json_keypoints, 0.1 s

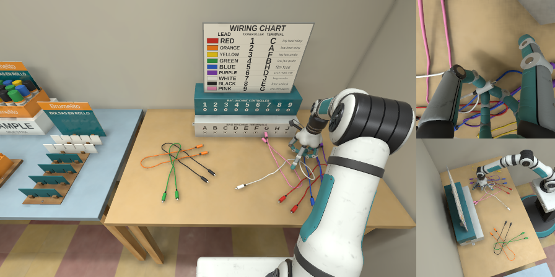R 612 -247 870, 0 0 -100, -33 -94 0, 12, tips 0 -14 132, 91 -29 144, 8 11 132, -9 11 132, -99 -32 141. Base. Head 0 45. Camera 24 185 1557, 71 0 -71, 0 -100 0
{"arm": {"points": [611.3, -246.4, 990.3, 617.0, -231.6, 870.3, 606.4, -261.5, 870.2], "thumb": [0.0, -14.2, 132.2], "index": [91.3, -29.5, 144.2], "middle": [7.7, 11.3, 132.3], "ring": [-8.6, 10.7, 132.5], "little": [-98.5, -32.0, 141.0]}, "base": [0.0, 0.0, 0.000], "head": [0.001, 0.785]}

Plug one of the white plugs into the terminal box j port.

{"arm": {"points": [613.2, -250.8, 969.3, 617.2, -241.6, 849.3, 610.5, -260.5, 849.3], "thumb": [0.0, -8.6, 128.2], "index": [89.4, -28.6, 145.3], "middle": [7.2, 6.0, 129.4], "ring": [-7.9, 6.2, 130.2], "little": [-99.9, -32.4, 140.4]}, "base": [0.1, -0.1, 0.000]}
